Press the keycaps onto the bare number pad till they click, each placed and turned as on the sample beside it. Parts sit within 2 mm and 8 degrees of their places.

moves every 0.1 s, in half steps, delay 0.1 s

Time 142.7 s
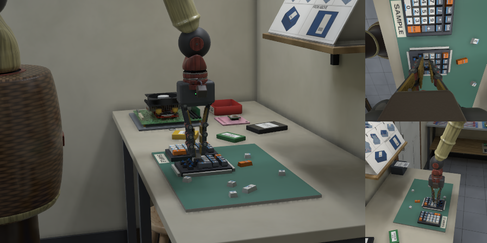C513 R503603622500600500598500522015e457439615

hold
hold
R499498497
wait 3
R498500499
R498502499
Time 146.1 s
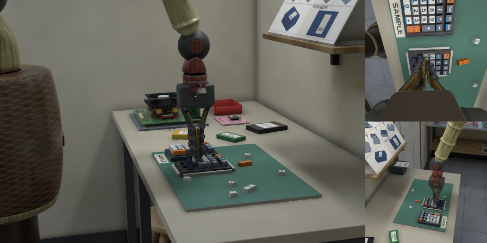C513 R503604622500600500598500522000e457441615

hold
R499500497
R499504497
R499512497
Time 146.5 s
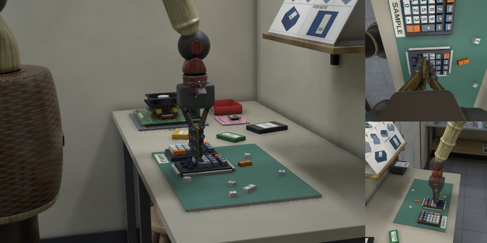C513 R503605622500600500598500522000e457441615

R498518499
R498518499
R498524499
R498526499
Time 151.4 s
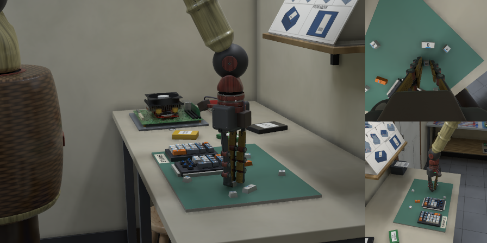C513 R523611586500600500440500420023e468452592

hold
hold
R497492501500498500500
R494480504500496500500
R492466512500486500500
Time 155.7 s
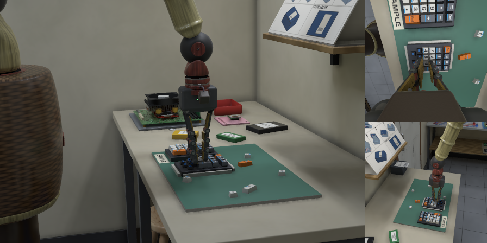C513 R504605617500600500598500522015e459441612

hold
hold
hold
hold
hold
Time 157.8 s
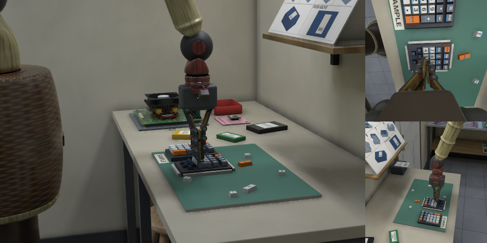C513 R504604617500600500598500522000e459441612

R498506499
R498512499
R498518499
R498520499
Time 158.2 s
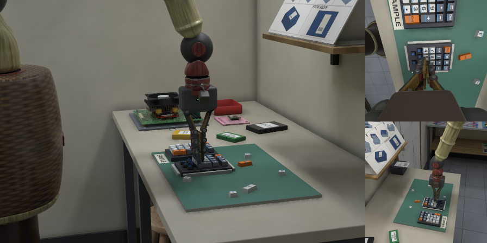C513 R504606617500600500598500522000e460442612

R496524501
R497526501
hold
hold
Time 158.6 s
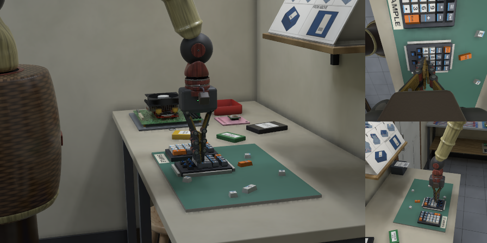C513 R504606617500600500598500522000e460443613

hold
R496514499501500498518
R496502499
R496486501
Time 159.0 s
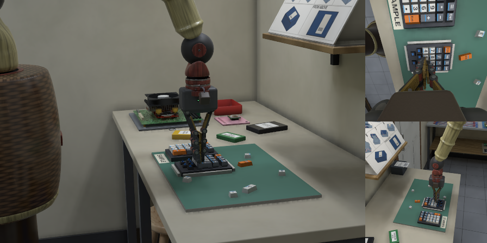C513 R504606617499600500598501522000e460443612

R500472500501502498500
R515470494501512498500
R536482487501528498500
R572492480501552498500
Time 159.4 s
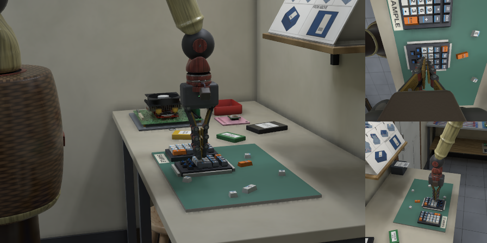C513 R506603617500600500598500519006e458440612

R601498475501572498500
R620498471501592498500
R620498469503604499500
R616496470503614499500
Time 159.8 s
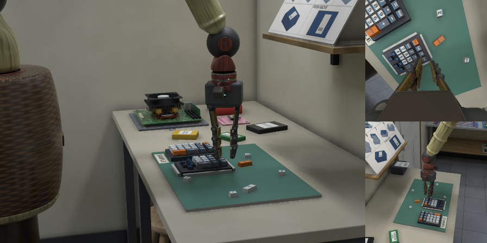C513 R528602612500600500593500462024e467449608

R605496472501616496500
R589500475501614496500
R573506483501608496500
R553516488501594498500
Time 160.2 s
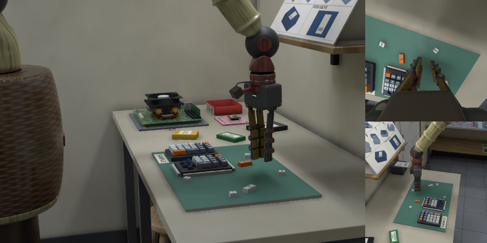C513 R547602607501600501546500411024e473457605

R537522491501576498500
R518524496501550496500
R507522498501528496500
R498518499501512498500
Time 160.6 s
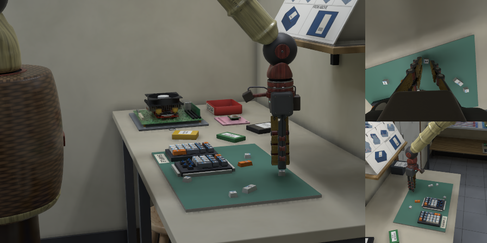C513 R556607605502600501492501400024e477466604

R496512501
R497504501
hold
hold
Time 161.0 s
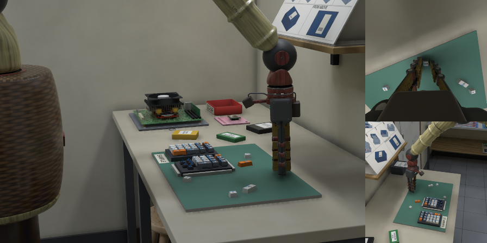C513 R556611604503600501487501401024e478468604

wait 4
R497496501
R497496503
hold
hold
hold
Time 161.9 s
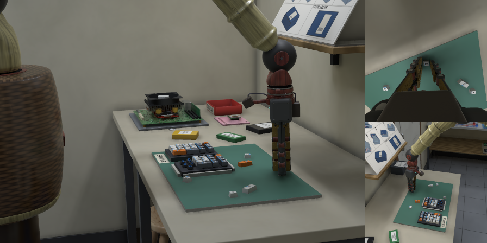C513 R556611605503600501487501401024e478468604

R498496499500500500489
hold
Re509506503
hold
R497496501
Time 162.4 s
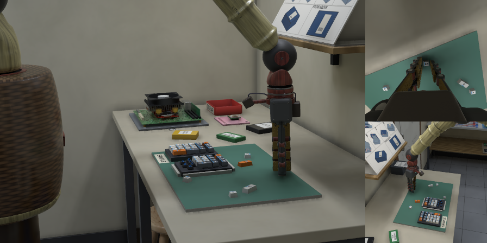C513 R556611605503600501487501401020e478468604

hold
hold
hold
R493490502500498500500
R488480504500496500500
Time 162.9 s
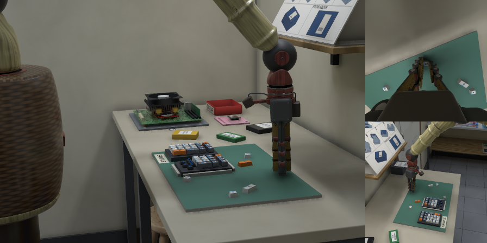C513 R556610605503600501488501401015e478467604

R465466511498482499500
R430456525498460499500
R397456537498436499500
R372466547497418501500
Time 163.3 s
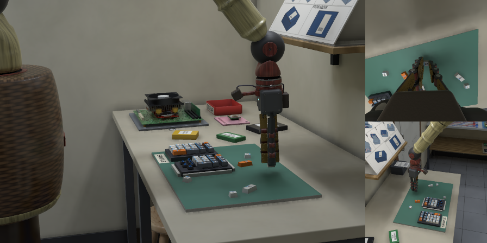C513 R544603609503600501513500401015e471454606

R361480550497402503500
R360490552497390503500
R370498547497384503500
R382500542499382504500
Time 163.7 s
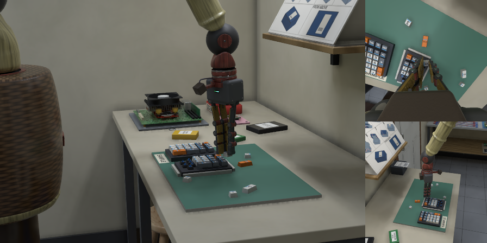C513 R519601618503600500570498429015e463444611

R402498534499388504500
R423498527499398504500
R445500517499416504500
R467504510499436502500
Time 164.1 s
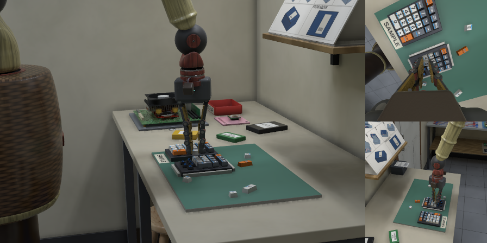C513 R500601625501600500600499497015e456437617

R482506504501460503500
R491504501501480503500
R496502499
hold
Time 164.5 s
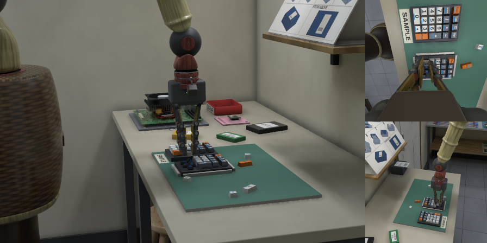C513 R497603626500600500597500522015e456438618

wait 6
R499496497
hold
R499498497
R499498497
hold
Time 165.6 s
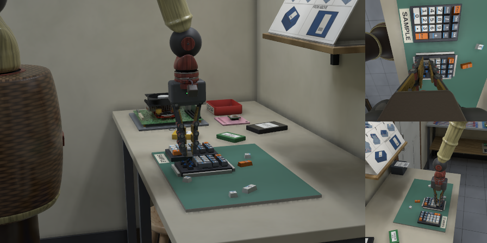C513 R497603625500600500598500522015e456438618

hold
R498500499
R498502499
R500506500
R501508498
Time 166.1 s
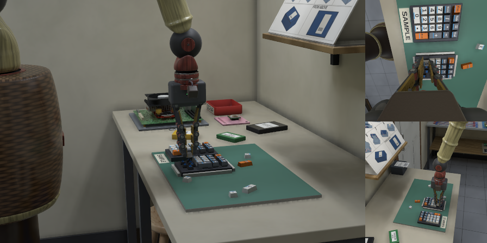C513 R497603625500600500598500522015e456438618

R499508497
R497506497
hold
hold
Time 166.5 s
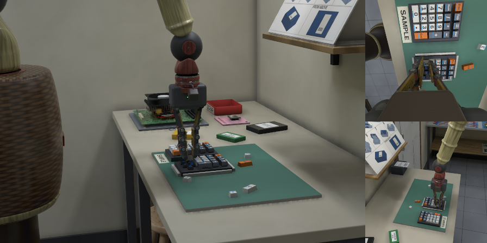C513 R497605625500600500598500522015e457440618

R498498499
hold
R498498499500500500505
hold
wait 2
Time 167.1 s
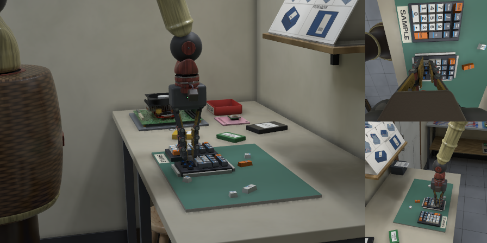C513 R497605625500600500598500522015e457440618

hold
hold
R498496499
R498492499
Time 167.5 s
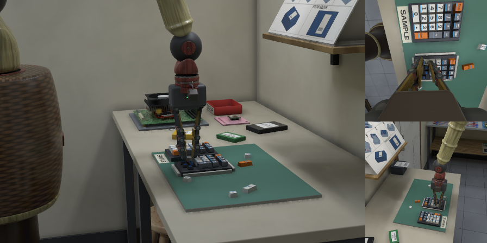C513 R497605625500600500598500522020e457440618

hold
R498492499
hold
hold
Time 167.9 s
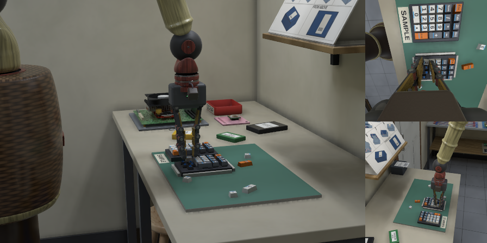C513 R497604625500600500598500522020e456439618

hold
R501498498500500500480
hold
hold
hold
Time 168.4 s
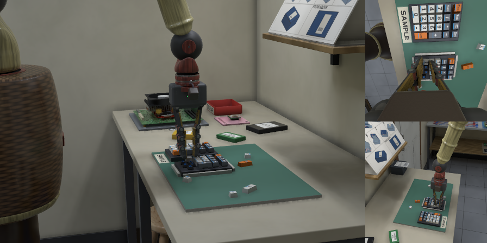C513 R498604625500600500598500522020e457439618

hold
hold
hold
hold
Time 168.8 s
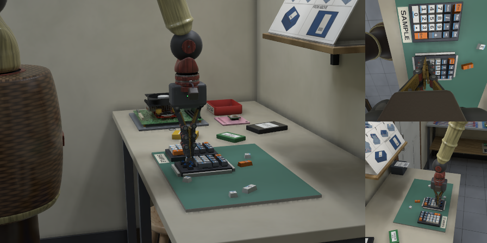C513 R497604625500600500598500522000e457439618

R498498499
R496502499
R496506499
R498506499
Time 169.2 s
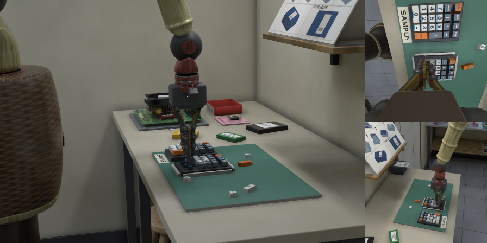C513 R497605625500600500598500522000e457439618

R500504500
R498502499501496498500
R498502499501488498500
R498502499500480500500
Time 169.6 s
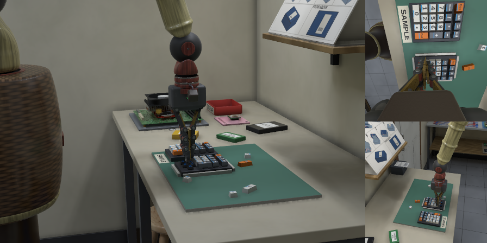C513 R497606625500600500597500524000e457440618

R498502499500478500500
R498504499500484500500
R498508499500492500500
R498516499
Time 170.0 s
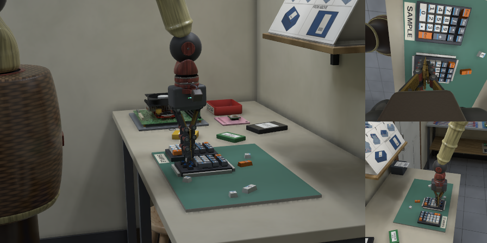C513 R497606625500600500593500536000e457440618

R498522499
R498524499
R498526499
hold
